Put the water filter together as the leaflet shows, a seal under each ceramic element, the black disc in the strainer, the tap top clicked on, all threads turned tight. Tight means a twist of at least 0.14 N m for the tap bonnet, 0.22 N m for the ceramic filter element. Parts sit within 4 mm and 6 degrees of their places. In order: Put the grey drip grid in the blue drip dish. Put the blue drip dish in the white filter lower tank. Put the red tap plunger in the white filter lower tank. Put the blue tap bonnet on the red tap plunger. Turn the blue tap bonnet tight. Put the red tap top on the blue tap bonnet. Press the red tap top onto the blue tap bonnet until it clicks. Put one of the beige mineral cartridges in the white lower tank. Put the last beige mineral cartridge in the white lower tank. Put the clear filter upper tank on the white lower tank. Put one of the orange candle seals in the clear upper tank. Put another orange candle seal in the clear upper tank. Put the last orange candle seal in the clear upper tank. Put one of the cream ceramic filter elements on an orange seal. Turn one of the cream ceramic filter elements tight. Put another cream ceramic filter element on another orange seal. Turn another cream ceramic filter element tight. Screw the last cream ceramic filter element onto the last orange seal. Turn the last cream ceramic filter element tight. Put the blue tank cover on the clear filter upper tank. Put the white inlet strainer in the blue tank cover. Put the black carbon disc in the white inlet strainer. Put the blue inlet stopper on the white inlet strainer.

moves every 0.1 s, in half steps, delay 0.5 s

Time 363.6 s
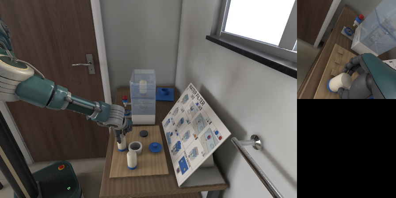C530 R464642393500600499510501599033t515523624i524571625m506571625r490540560l479539554e404545344

R517390557
R518384559
R516382559r500501499l500501499
R516382559
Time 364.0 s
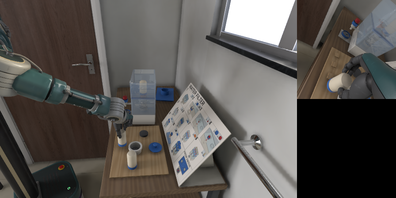C530 R465629399500600499510501599033t515523624i524570625m506571625r490541558l479540552e404540343

R518382561
R518384561
R517384563
R520388568
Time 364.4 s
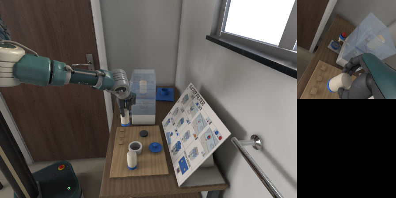C530 R470604411500600499511501599033t515523624i524570625m506571625r490542557l478542551e405535343

R523398578e557528577
R527418593e564520596
R531436609e564512610
R534462618
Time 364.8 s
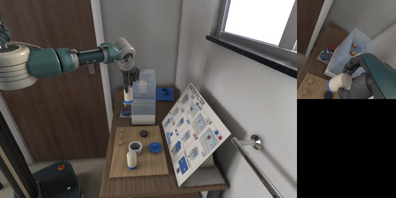C530 R473583422500600499511501599033t515523624i524570625m506571625r490542556l478542551e410541349

R537480623
R536494621
R532504611
R522532575
